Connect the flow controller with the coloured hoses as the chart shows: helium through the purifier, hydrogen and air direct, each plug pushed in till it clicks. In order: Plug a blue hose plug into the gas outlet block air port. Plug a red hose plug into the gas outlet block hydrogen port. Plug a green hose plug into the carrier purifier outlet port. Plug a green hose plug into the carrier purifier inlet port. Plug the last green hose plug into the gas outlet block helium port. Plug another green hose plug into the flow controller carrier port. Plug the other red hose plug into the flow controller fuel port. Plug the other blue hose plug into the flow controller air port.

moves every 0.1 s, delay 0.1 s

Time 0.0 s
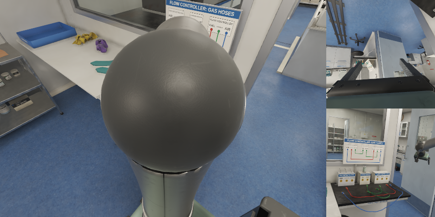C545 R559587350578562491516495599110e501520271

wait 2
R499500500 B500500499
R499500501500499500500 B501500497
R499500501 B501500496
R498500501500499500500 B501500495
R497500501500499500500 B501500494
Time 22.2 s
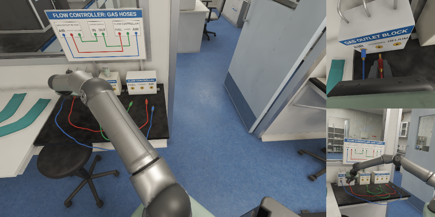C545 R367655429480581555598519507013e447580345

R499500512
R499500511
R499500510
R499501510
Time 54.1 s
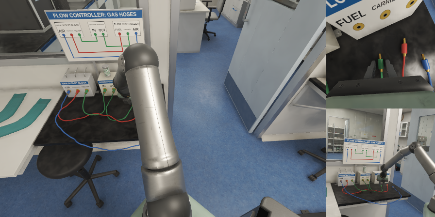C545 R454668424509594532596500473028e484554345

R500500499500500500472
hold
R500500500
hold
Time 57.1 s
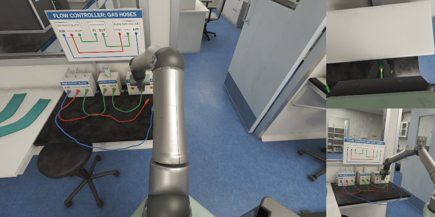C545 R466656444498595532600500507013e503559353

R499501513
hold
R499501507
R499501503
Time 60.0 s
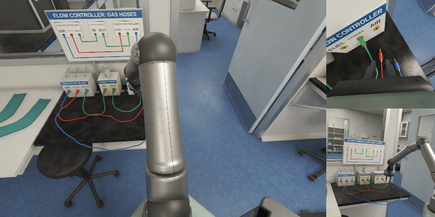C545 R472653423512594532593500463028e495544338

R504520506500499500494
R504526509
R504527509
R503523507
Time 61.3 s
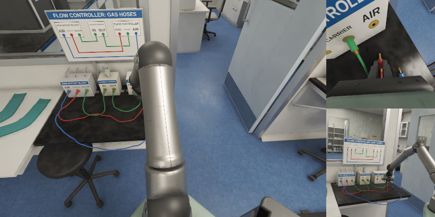C545 R474668428512594532593500464013e493553347

hold
hold
R500489500
R499477500e508491492
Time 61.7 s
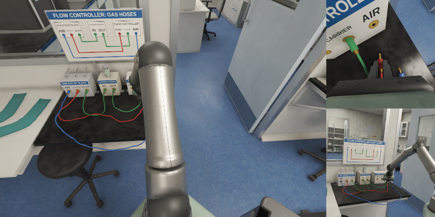C545 R474668428512594532593500464013e493553347

R495466501
R490462502499499500500
R485471502499493500500
R482484502500488500500
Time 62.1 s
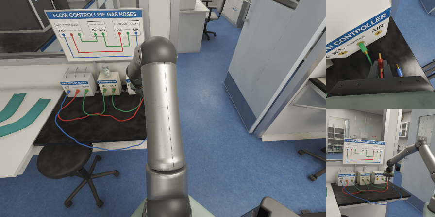C545 R472654428512594531594500465013e496548342

R479493503500485500500
R476496503500484500500
R474500503500484500500
R474501504500485500500
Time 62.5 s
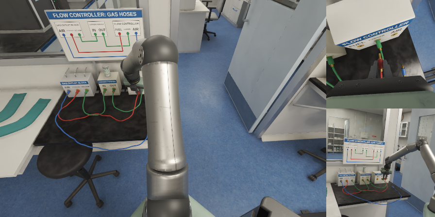C545 R463649429505594533599500486013e497547342

R478505505500487500500
R484509506500490501500
R490514507
R495516507
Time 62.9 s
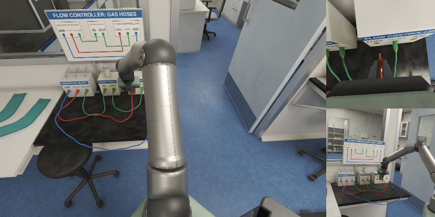C545 R453651431498594533600500506013e496551345

R498510505
R500503501
hold
hold
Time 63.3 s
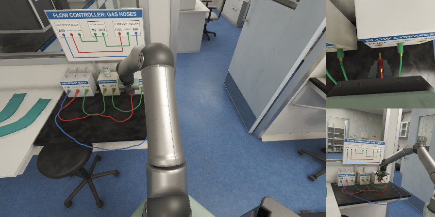C545 R452656433498594533600500506013e495554348

R500500506e503505505
R499500512
R500500514
R499500511
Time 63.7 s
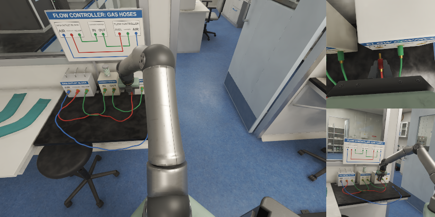C545 R451656435498594533600500506013e495557350

R499500510
R499501510
R500500511
R499500513
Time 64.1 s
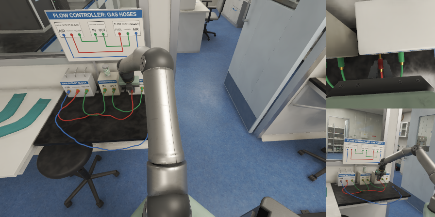C545 R451656440498594533600500506013e495560353

R499500514
R499500516
R499501514
hold
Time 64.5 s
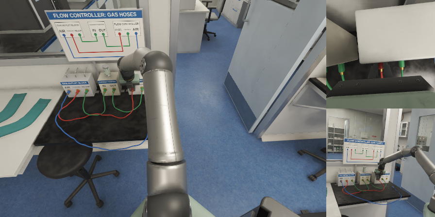C545 R451656444498595531600500506013e494563355

R499500507
R500500503
R500500501
R500500499
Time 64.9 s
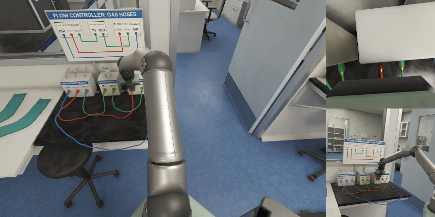C545 R451656444498595532600500506013e494563354

R500500498
hold
R500500498500500499500
hold
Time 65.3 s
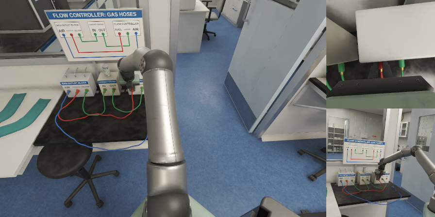C545 R451656443498594534600500506013e494562354

R500500498499500500515
hold
R500499499500500500500
hold
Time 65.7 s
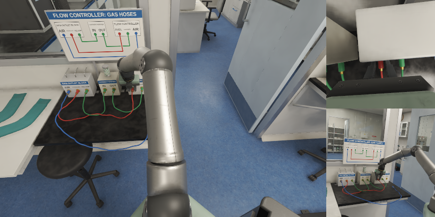C545 R451656443498594533600500506028e494562354

R500498499
R501490496
R503481491
R513479481500501500500
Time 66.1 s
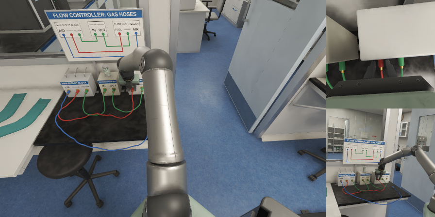C545 R451654442498594533600500506028e495560352

R523482472500503500500e517470476
R531488466499504500500
R534495464499505500500
R535501464499505500500
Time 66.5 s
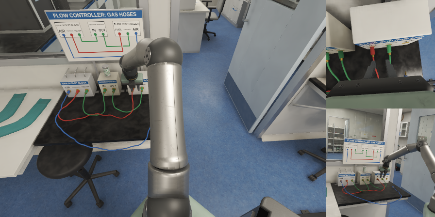C545 R460646431499594533600500503028e501548343

R535505465499505500500
R535510466499505500500
R532513468499504500500e511488482
R524513476
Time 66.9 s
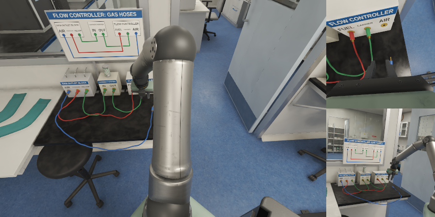C545 R476648415502594533600500495028e505538331

R516511484499501500500
R508506492
hold
hold
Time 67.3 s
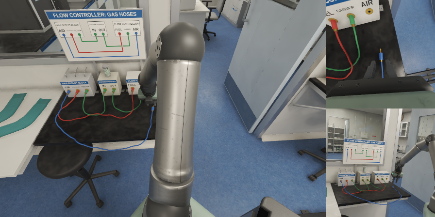C545 R484653407502595532600500493028e508536327

hold
R500510503500500499500
R500520506
R500526509
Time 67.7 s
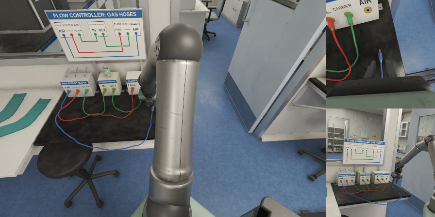C545 R484656408503595532600499493028e507537329

R501527509
R500523508
R500515505
R500507502
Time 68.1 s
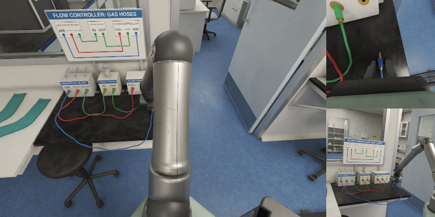C545 R484666412503595532600499493028e505543337

R501502501
hold
R500499500500500500471
hold
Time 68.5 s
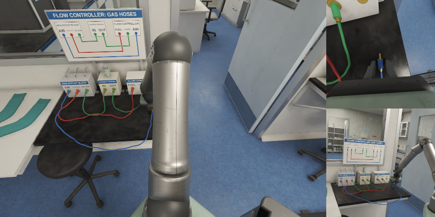C545 R484668412503595532600499493026e504544338

R500500500
hold
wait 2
R500489501
R499478505500499500500
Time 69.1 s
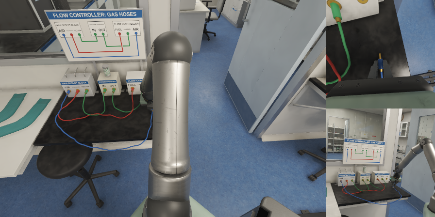C545 R484667412503595532600499493013e504544338

R498476519500496500500
R496480534500492500500e519510510
R496486540500491500500e519517517
R497492538501493501500
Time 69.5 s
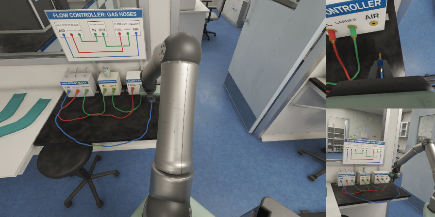C545 R483657423501595532600499501013e510544338

R497497531501496501500
R498499523
R498499513
hold
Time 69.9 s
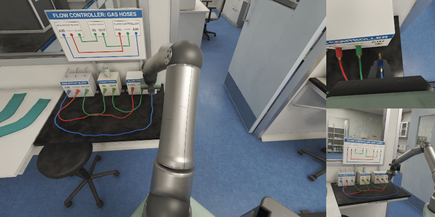C545 R482656435498595532600500506013e513552345

hold
hold
R500500506
R500499512
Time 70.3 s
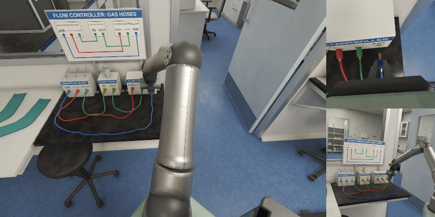C545 R482656436498595533600500506013e513552346

R499500513499499500500
R499500511
R500500510
R500500510
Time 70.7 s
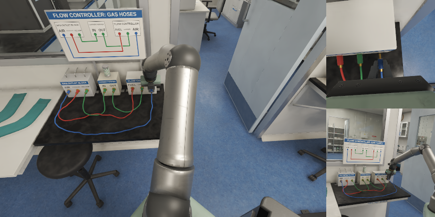C545 R481656441498595532600500507013e513556349

R499500510
R499500512
R499500515
R499501516
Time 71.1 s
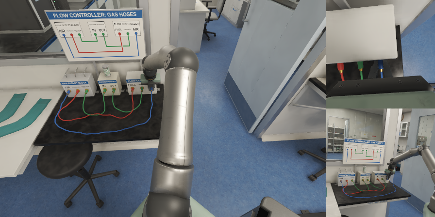C545 R481655445498595530600500507013e513559352

R499501514
hold
R500500507
R500500503
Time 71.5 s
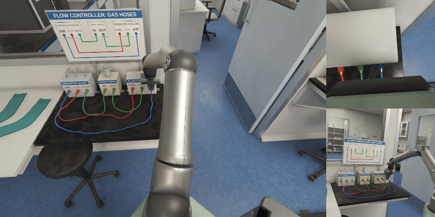C545 R481656446498596529600500507013e512561354

R500500500
R500500498
hold
hold
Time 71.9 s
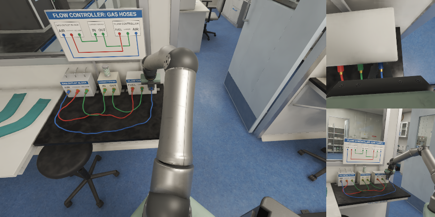C545 R481656445498595532600500507013e512559352

R500499498500500499515
hold
hold
hold
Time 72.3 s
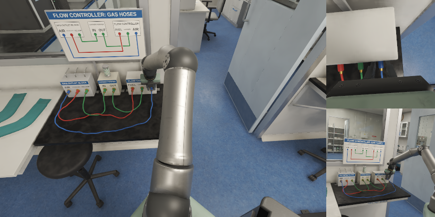C545 R481655445499595532600499507028e512559351

R500499499
R500490496
R501479491500500500516
R501469482
R502464474501500501535e507470472
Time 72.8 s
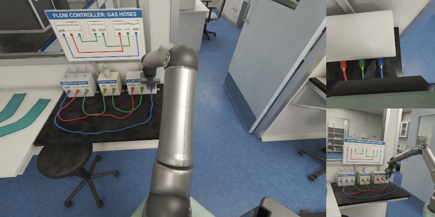C545 R481651443499595532600499507033e512555349

R502464468e508468466
R502468466501500500511e504469464
R501476472
R501484480500500500500
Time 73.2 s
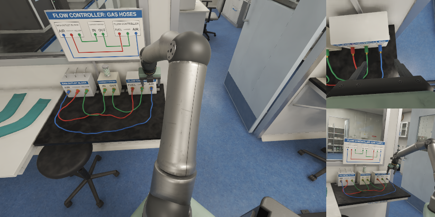C545 R482636430498594534600500507079e515542334

R501493490
hold
R500500500500500500500
hold
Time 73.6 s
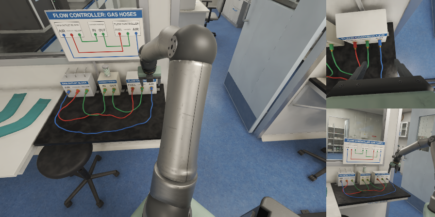C545 R482631424498594534600500507079e514537329

hold
hold
hold
hold
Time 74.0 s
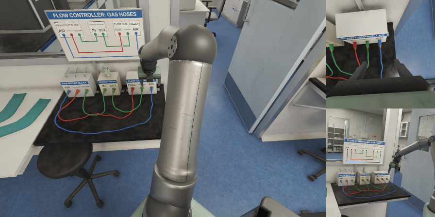C545 R482631424498594535600500507079e514537328

hold
hold
hold
hold
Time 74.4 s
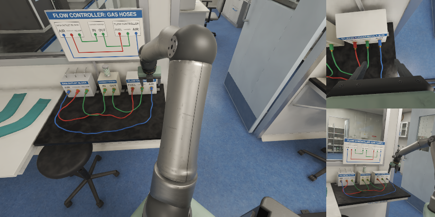C545 R482631424498594535600500507079e514537328

done
